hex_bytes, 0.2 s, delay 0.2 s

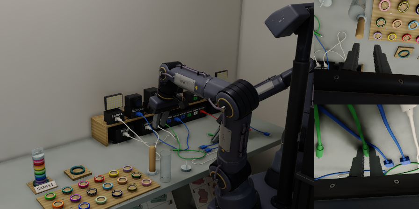R 279 778 1690, -56 82 -12, 21 0 -98, 9. L 10 546 1322, -18 95 25, -80 0 -61, 25. Base. Camera 1593, 0 34 94, 100 0 0

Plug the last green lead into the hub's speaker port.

7147FE6B58828028C1FFB7FD7FC801800800800C63800800800
